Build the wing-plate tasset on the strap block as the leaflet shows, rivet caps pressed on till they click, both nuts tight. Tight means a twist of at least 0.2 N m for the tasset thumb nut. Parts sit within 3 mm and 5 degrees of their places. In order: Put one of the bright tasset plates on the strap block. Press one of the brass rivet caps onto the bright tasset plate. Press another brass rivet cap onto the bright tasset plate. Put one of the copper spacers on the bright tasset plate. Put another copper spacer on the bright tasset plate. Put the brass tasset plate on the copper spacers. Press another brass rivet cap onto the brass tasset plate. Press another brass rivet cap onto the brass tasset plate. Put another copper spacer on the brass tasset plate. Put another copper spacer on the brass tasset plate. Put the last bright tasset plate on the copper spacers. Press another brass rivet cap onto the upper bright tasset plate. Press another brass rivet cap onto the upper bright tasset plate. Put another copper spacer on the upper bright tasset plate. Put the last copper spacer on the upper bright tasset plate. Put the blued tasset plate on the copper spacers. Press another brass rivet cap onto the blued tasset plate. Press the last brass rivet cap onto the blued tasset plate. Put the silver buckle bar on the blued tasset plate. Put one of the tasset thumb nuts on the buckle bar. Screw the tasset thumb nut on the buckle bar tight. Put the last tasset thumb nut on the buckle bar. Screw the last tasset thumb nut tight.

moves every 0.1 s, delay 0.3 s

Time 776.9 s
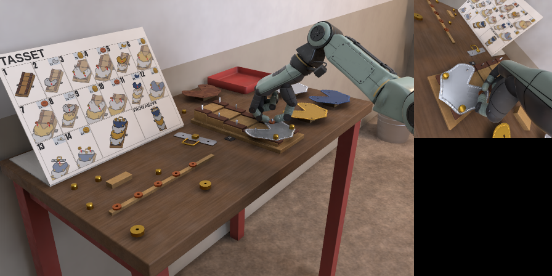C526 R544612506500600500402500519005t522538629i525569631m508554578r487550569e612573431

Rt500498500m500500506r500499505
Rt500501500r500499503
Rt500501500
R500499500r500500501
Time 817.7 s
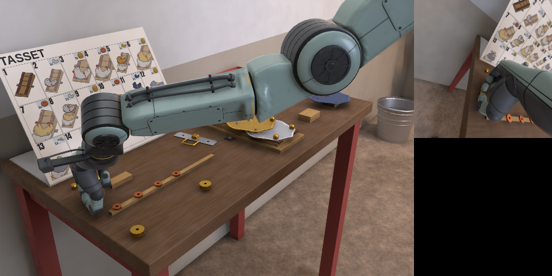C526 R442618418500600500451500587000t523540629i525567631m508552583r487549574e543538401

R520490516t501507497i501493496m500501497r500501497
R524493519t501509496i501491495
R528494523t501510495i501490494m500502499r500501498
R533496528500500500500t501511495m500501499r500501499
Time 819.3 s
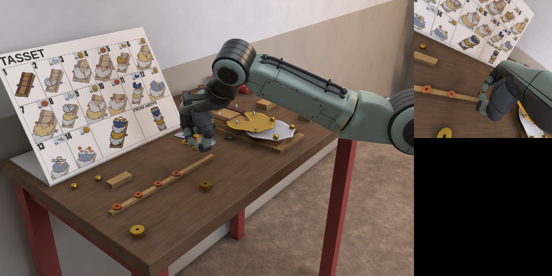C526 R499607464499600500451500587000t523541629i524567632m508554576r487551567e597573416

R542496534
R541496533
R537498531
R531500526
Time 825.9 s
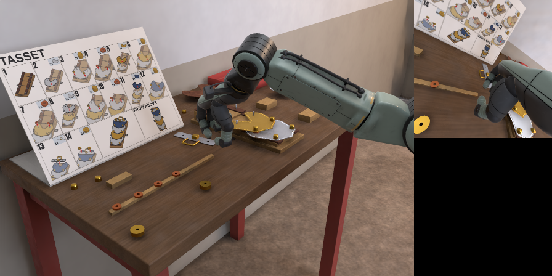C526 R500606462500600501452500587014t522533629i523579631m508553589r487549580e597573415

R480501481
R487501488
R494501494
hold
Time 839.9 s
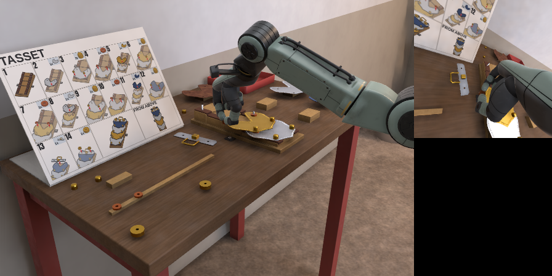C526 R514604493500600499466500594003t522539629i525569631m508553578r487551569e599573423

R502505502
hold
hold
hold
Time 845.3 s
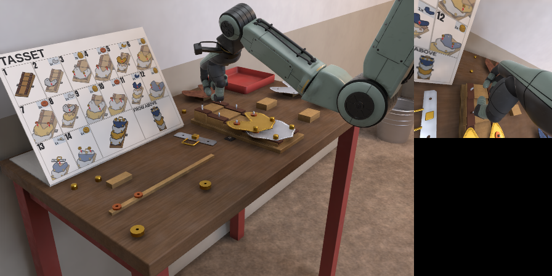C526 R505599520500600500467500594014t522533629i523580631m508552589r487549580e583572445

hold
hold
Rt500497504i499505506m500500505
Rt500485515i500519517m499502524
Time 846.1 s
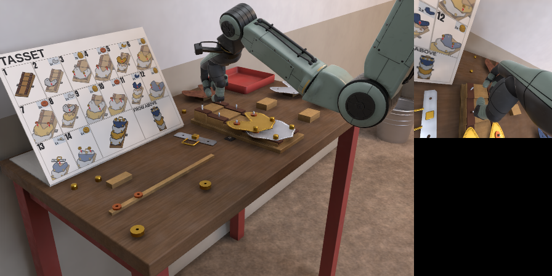C526 R504599520500600500467500594031t522523640i522594645m507552607r487549580e583572445

Rt498494499i504503500m501519500
hold
hold
R506500504500499500500t500505501i501500500m500499500
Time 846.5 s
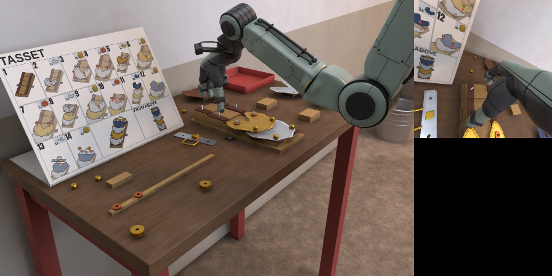C526 R504599520500600500467500594112t521489648i529622650m507617650r487549580e583572445

R513500511500498500500t500508501i501497500m500495500
R523501520500496500500t500511501i500494500m500492500
R532501528500494500500t499510500i500492499m500490500
R538501532500493500500t499511500i500493499m500489500
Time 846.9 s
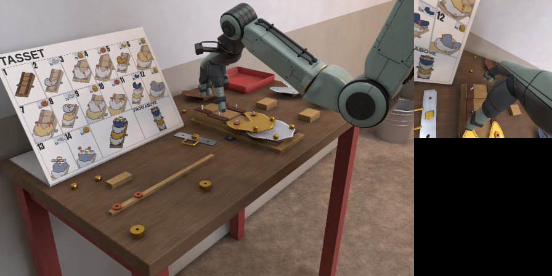C526 R506599522500600500466500594115t520490648i531622650m508625650r487549580e584573445

R540500534500492500500t500505500i500493499m500489500
R540500535501492500500t500505500i500496500m500495500
R540500535501491500500t500504500i500496500m500495500
R540500534500491500500t499500500i501500500m501500500
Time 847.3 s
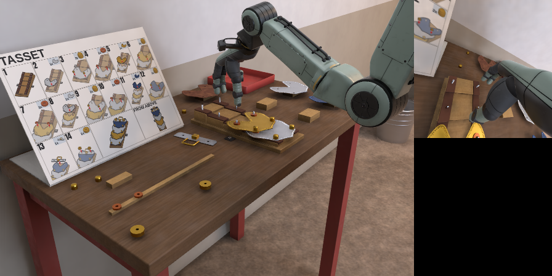C526 R518599532500600500459500591092t519502649i531613650m508614650r487549580e589573447

R541501534500491500500t500503500i500498500m500497500r500500499
R541501535500491500500t500501500i500499500m500499500r500499500
R540501535501491500500t500499500i499500500m500499500
R540501534501491499500t500503500i500498500m500498500r500500499
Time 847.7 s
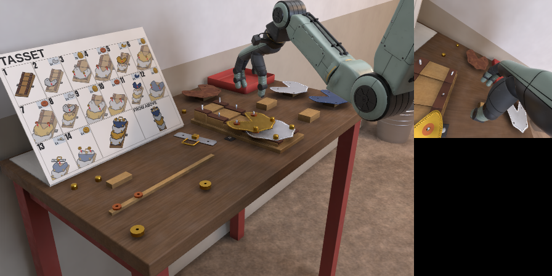C526 R536599547499600500446500584081t519507649i531608650m508607650r487549580e593572453

R540500534500491499500t500501500i500499500m500499500r500501500
R539500534500492500500t500501500
R538500532500493500500t500499500i500498500r500500501
R533500528500494500500
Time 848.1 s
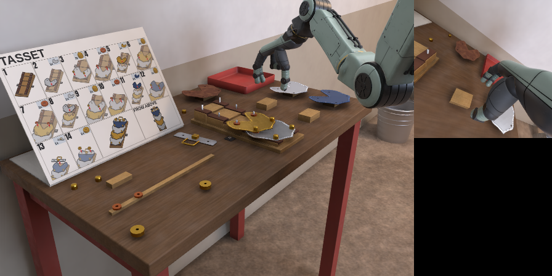C526 R554600563500600500435500576080t519508649i530607650m508605650r487548580e597569464

R526500522501496500500
R518500514501498499500
R511500509501499499500
R504500504
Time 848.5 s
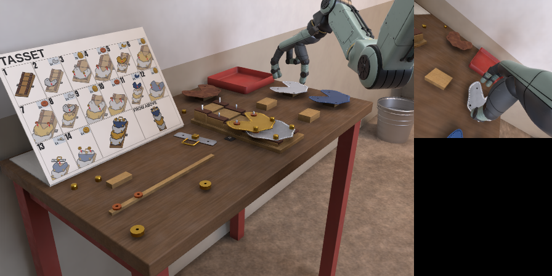C526 R571600577499600499426500567077t519509649i531605650m508604650r487549580e603563477

R501499501500500500500
hold
R500500500
R500501500t500498500i500502500m500502500
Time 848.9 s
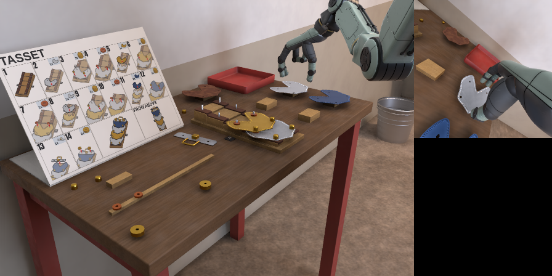C526 R576600581500600500424500566077t519508649i531604650m508604650r487549580e605561481

R499506500t500496500i500503500m500503500
R498512499i500503500
R498517499
R499518500
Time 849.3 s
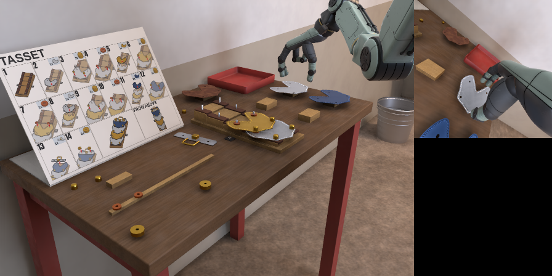C526 R576601581500600500425500566081t519507649i531606650m508606650r487549580e605561481

R500514500
R500509500
hold
hold
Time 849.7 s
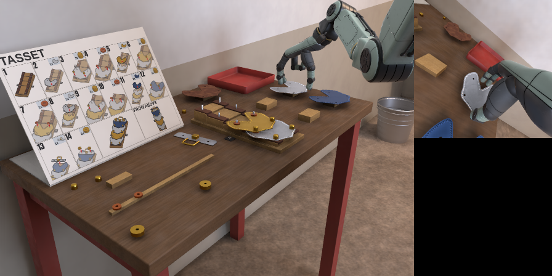C526 R576608581500600500425500566084t519505649i531607650m508607650r487549580e605562480

Ri500499500m500498500
Ri500495500m500495500
hold
Ri500495500m500495500
Ri500495500m500495500
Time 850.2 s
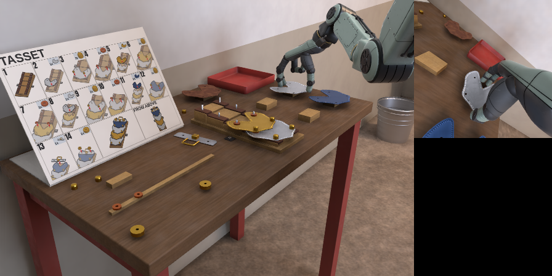C526 R576609581500600500425500566084t519504649i531607650m508607650r487549580e605562480

Ri500495500m500495500
Ri500495500m500495500
Ri500495500m500495500
Ri501500500m500495500
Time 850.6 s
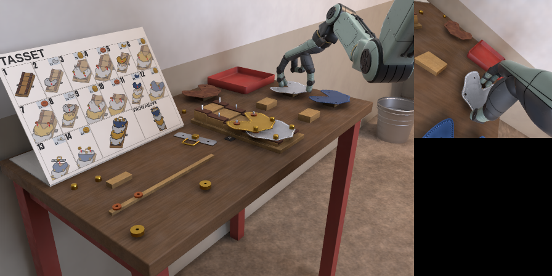C526 R576609581500600500425500566079t519504649i530602650m508602650r487549580e605562480

Rm500495500
Ri500502500m500495500
Rm500495500
Rm500494500
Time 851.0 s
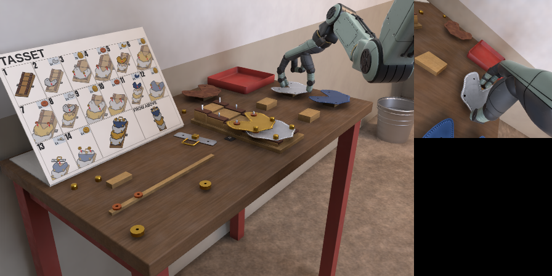C526 R576609581500600500425500566075t519503649i531598650m508597650r487549580e605562480

Rm500494500
Rm499494500
Rm499494500
Rm500494499
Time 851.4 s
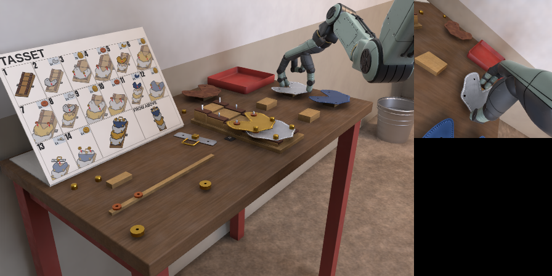C526 R576609581500600500424500566074t519503649i530600650m509593650r487549580e605562480

Rm500494499
Rm500494499
Rt500505500i500498500m500497499r500500499
Rt500510500i500496500m500495498r500500497
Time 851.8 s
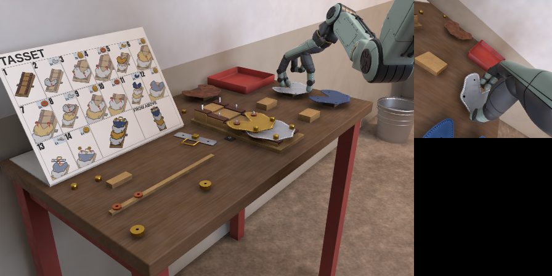C526 R576609581500600500424500566071t519504649i530600650m508588650r487549580e605562480

Rt501514500i500494500m499493498r500500496
Rr500500496
Rr500500497
Rr500500497
Rr500500497
Rr500501497
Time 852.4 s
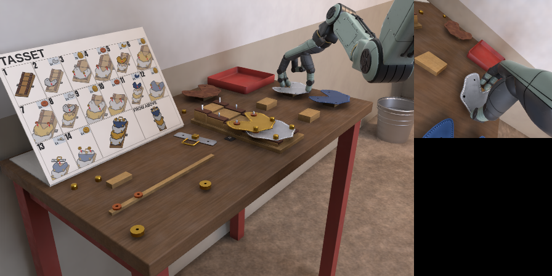C526 R576609581500600500424500566068t519507649i530599650m508588650r487549575e605562480

Rr500501497
R500494499
R499486497r500501497
R490479487
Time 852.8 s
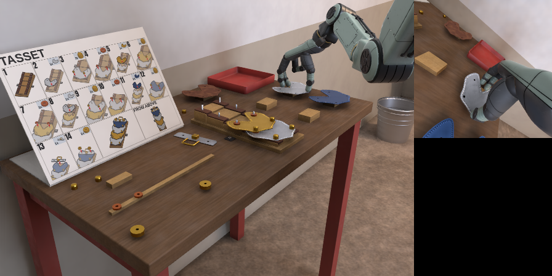C526 R576609581500600500424500566068t519507649i530599650m508589650r487549571e605562480

R479477475
R472483465500500499500r499501499
R468492460
R466497458
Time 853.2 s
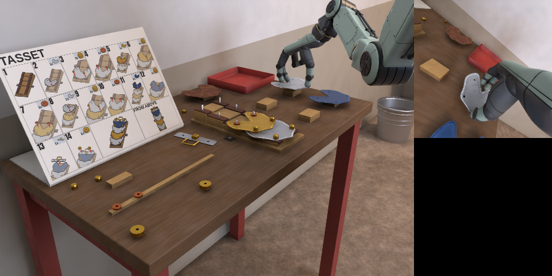C526 R573603577500600500425500566068t519507649i530598650m508588650r487550568e604563478

R466497458
R467498458
R467498458
R467498458
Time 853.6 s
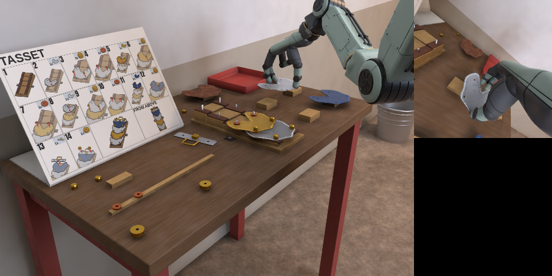C526 R557599557501600501425500566068t519507649i530599650m508588650r486551568e599570462

R467498458
R467498458
R467498458
R467498458
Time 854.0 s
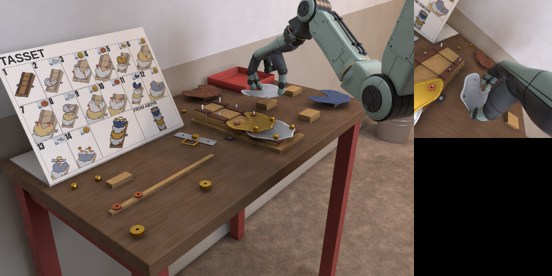C526 R544598541501600501425500566068t519507649i530599650m508588650r486551568e598573452

R469498460
R473500466
R479503473
R487505484
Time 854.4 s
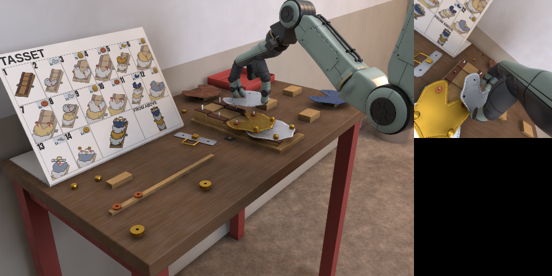C526 R529597522501600501425500566068t519507649i530599650m508588650r486551568e598575441

R494506493
R498504498
R500501500
hold
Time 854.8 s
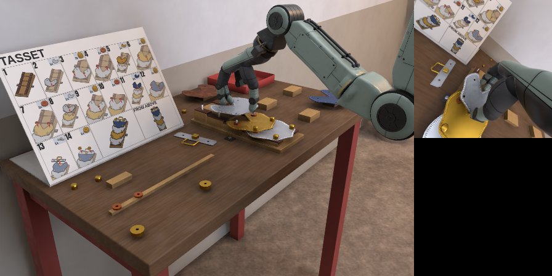C526 R521599512501600500425500566068t519507649i530599650m508588650r486551568e598576437

hold
R501501500500496501500
R501501501500493501500
R501501501
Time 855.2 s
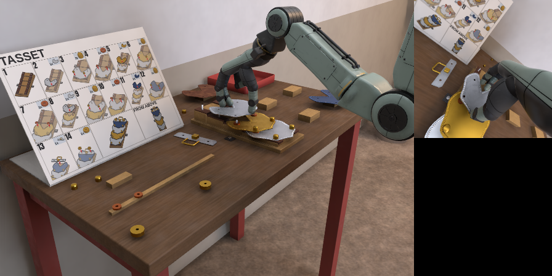C526 R521600512500600500425500566068t519507649i530599650m508588650r486551568e598576436

R500502500
R500503499
R500502500
R500502500
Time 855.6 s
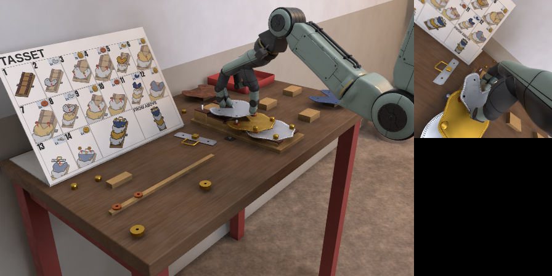C526 R521600512500600500421500561068t519507649i530598650m508588650r486551568e599576437

R500502500
hold
hold
hold
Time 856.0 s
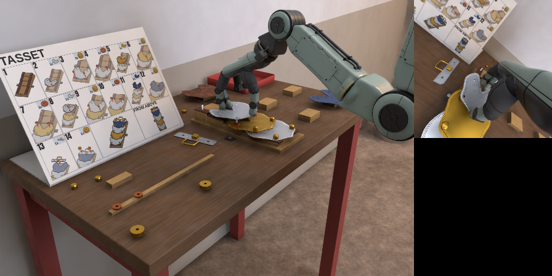C526 R521602512500600500421500561068t519507649i530599650m508588650r486551568e599576436

R500502500
R500505500
R500505500
R500503500
R501502500
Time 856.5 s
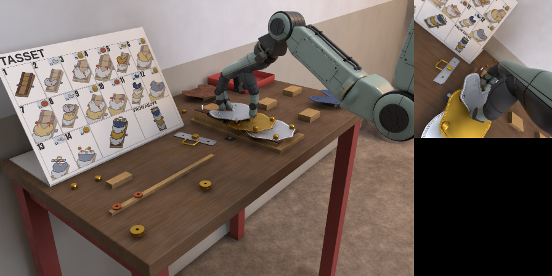C526 R521603512500600500421500561068t519507649i530598650m508588650r486551568e599576436

hold
R500500500
hold
hold
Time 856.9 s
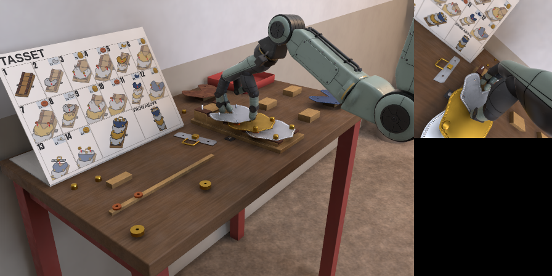C526 R521604512500600500421500561068t519507649i530598650m508588650r486551568e600576435

R500500500
Rt500508500i501498500m500499499r501499502
Rt500502500i501504500m500511500r501497507
Rt500498500i501509500m500517500r500499509
Ri501509500m500518500r500500508
Rt500497500r500500506
Rt500499500i500501500m500504500r500499503
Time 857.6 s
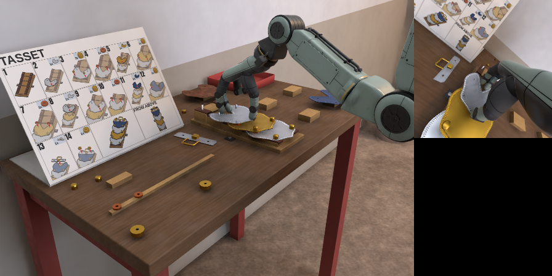C526 R521604512500600500421500561075t519507649i531603650m508598650r487549574e600576435

hold
R500499500
R500493500
R500486500
R500483500
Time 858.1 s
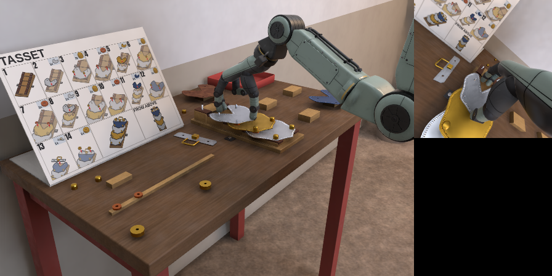C526 R521604512500600500421500561085t519505649i531608650m508608650r486549580e600576435

R500484500
R500491500
R500497500
hold
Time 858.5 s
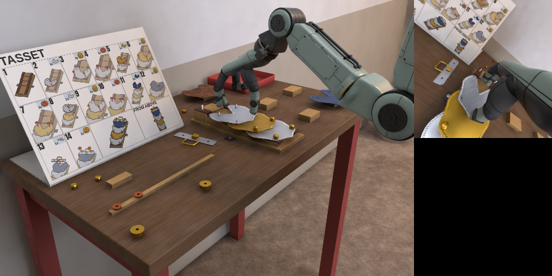C526 R521598512499600500421499561084t519505649i531608650m508608650r486549580e598576437

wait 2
Rt500498500i498503500m499493498
Rt500493500i495509500m498473489
Rt500487500i493511500m498450464
Rt500486499i492513498m500456448
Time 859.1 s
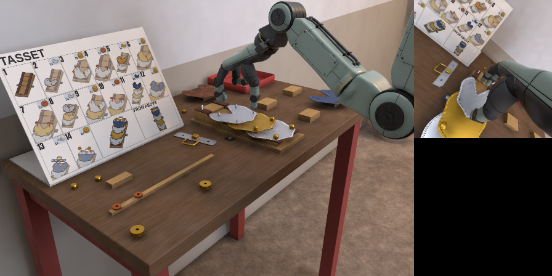C526 R521597512500600500421500561084t519505649i531608650m508608650r486549580e598576438

Rt500490499i493508498m501476455
Ri497504499m501494481
Ri498501500m501499493
Rm500500497
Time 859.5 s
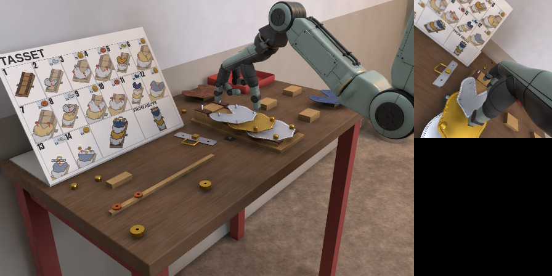C526 R521597512500600500421500561079t519492649i524621650m506558614r486549580e598576438

R500500499t500507501i499499500
R498500498t500510501i500496501
R495501496500501499500t500512501i500494501m500500499
R490502491500502499500t500511500i500493500
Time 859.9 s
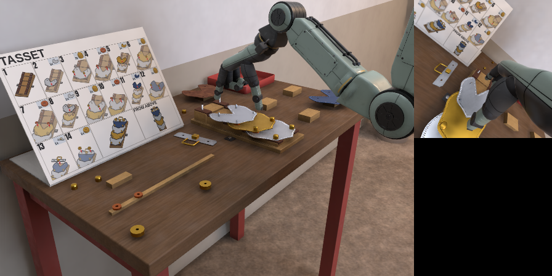C526 R521597512500600500421500561082t519487647i519624649m508553591r486549580e598576438

R485502487500504500500t500511500i500494499
R481502483500505500500t500510500
R477503480500506500500t500509495i500495499
R475504478500508501500t501510488i500492500
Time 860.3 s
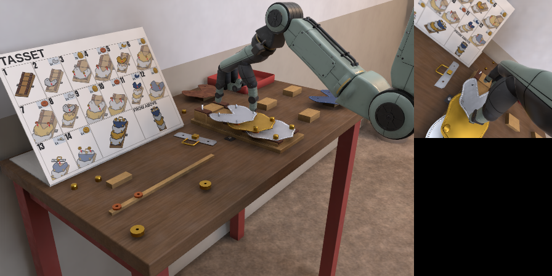C526 R519597510501600500422500562064t519501649i519614651m508553590r486549580e597576437

R475504477500508501500t502510484i500490495
R475504477500508500500i500489490
R474504478500509500500t501506492i501491485
R474504478500509500500t501508496i502492486
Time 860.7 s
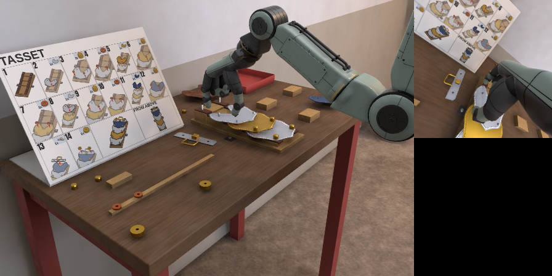C526 R508599500500600500430500571043t520517640i520604650m508553590r486549580e595576435

R474504477500509500500t501510497i503491491
R474504477500509500500i502491496
R475504478500509500500t500505499i501490499
R475504478500510501500t500502500i500495500
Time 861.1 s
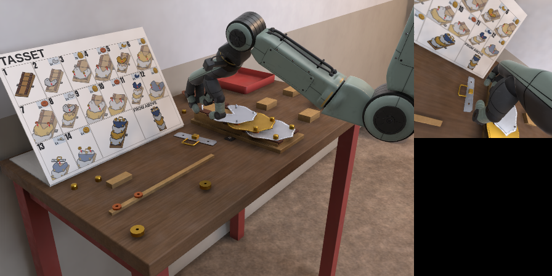C526 R498601492501600500439500579029t522524630i521591634m508553590r486549580e591575435

R474503478500510501500t500500501i500496500
R474503478500509500500t500500501
R474504477499509500500t500502500
R475504477499510500500t500500499i500498499
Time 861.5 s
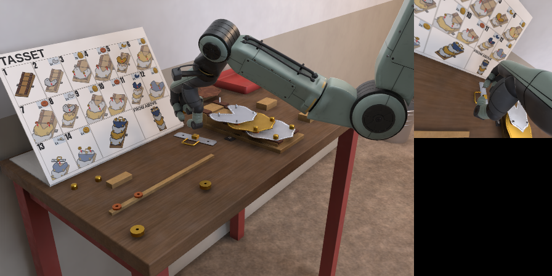C526 R485603481500600501453500588015t522533629i523580631m508553589r486549580e580573434

R475503478500510500500t500503498i501495498m500500497r500500498
R475504478500509500500t500499500i500499500m500500501r501500500
R475504478500509500500t500502500i500499500m501500500r500500499
R474503478500509500500t500500501i500502501m500500502r500500501
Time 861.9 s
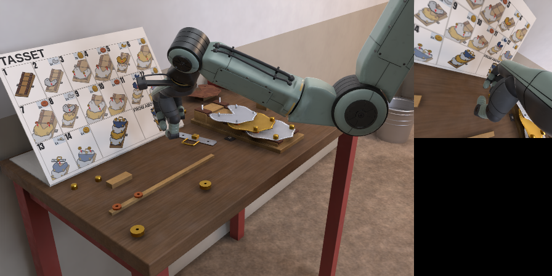C526 R473604471500600500467500594013t522533629i523578630m508552589r486549580e568569432

R474503478500509500500
R474504477500509500500
R475504478500508500500
R476503479499507501500
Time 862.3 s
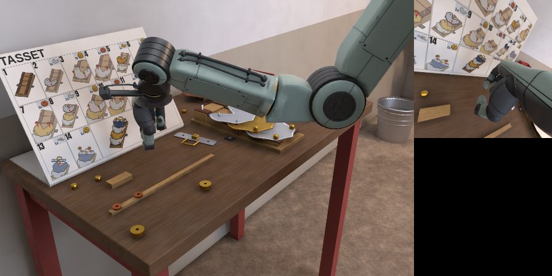C526 R463606462501600501479500598011t522535629i524577630m508552589r487549579e558565429

R477503479499507501500
R480502482500506500500
R482502485500505500500
R486502488
